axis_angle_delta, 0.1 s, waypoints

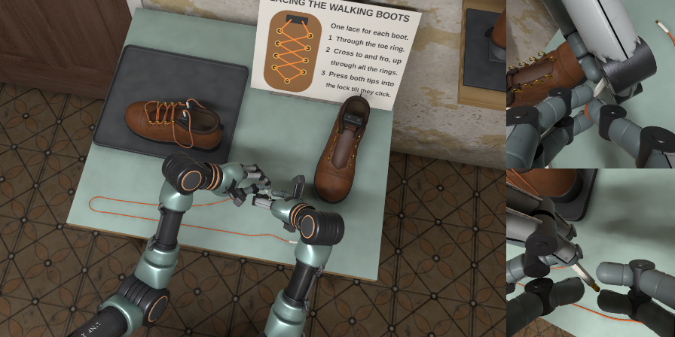R 636 -16 922, 32 60 -73, 44 -78 -45, 8, tips 0 -13 129, 12 12 131, -12 12 130. L 649 9 948, 39 -61 -69, -68 32 -66, 0, tips 0 5 147, 12 -6 148, -12 -4 148. Base. Camera 244 -122 2144, 34 13 -93, 37 -93 1

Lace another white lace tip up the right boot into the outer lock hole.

right position: -0.8 -1.9 0.5; rotation: -0.59 0.79 -0.18 0.2; gripper: 0.8; index: 0.0 0.0 0.0; middle: 0.0 0.0 0.0
left position: 0.3 0.3 0.2; rotation: -0.23 0.57 0.79 6.6; gripper: 0.1; thumb: 0.0 -0.7 -0.3; index: 0.0 0.7 -0.3; middle: 0.0 0.5 -0.2
base: 0.0 -0.1 0.1
